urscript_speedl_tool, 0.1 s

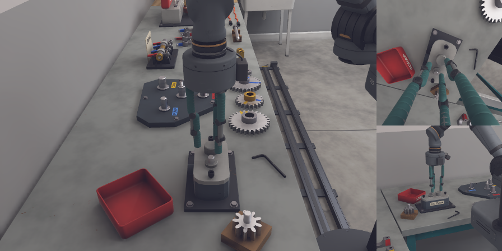R 27 412 584, 0 100 0, 51 0 86, 42. Camera 520, -3 54 84, 100 5 0

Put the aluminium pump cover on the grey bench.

speedl(in_tool([0.020, 0.048, 0.079, 0.01, -0.01, 0.13]), a=5)
rq_move(172)
